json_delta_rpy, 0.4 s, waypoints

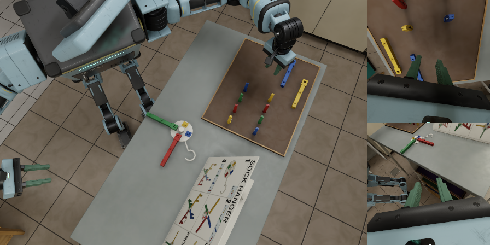R 458 -314 171, 11 81 -58, 99 -13 0, 37. L 421 596 118, 3 -1 -100, -98 -20 -3, 35. Base. Camera 846 37 1058, -36 14 -92, 43 90 -4

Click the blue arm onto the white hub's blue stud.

{"right": {"position": {"x": 0.1, "y": 0.0, "z": -0.1}}, "left": {"position": {"x": -27.5, "y": 136.4, "z": -23.8}, "rotation": {"roll": 0.3, "pitch": 0.3, "yaw": 22.9}}, "base": {"forward": 0.0, "left": 0.1, "turn_left": 0.0}}
